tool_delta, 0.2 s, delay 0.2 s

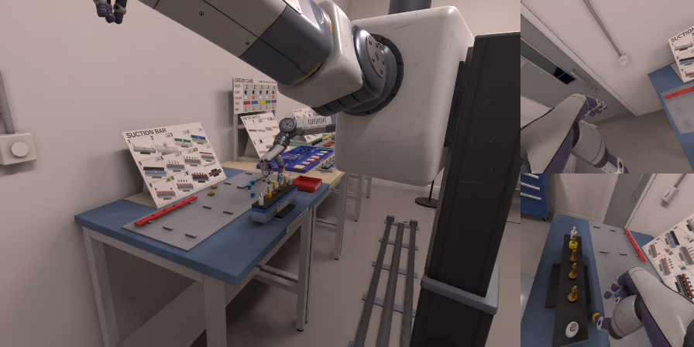R 55 328 1040, 13 97 -22, -87 0 -50, 18, tips 15 24 124, 15 70 126, 7 43 74, -10 40 66, -21 39 59. L -185 -120 509, 0 100 0, 98 0 -20, 96, tips 15 12 123, 21 -106 124, 4 -106 125, -13 -107 122, -28 -104 102. Base. Camera 1257, 0 28 96, 100 -1 0

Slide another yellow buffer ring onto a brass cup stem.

R485496538501499498501t500500500i500500500m500500500r500500500l500500500 L500500500 B500500500
